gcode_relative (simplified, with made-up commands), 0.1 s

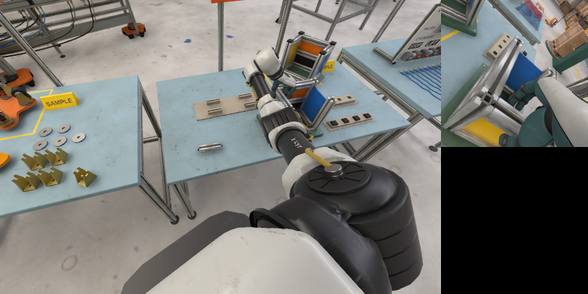R 436 -657 224, -8 -1 -100, -36 -93 4, 46, tips 15 15 125, 24 76 126, 7 76 126, -10 41 58, -22 40 53. Base. Head -35 55. Camera 51 -48 766, 47 -33 -82, -57 -82 0

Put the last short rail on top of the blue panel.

G91 G1 X0.0 Y0.0 Z0.0 A0.0 B0.0 C0.0 S44.2
M100 (index) 0.0 -1.2 0.1
M100 (little) 0.6 -0.5 1.7
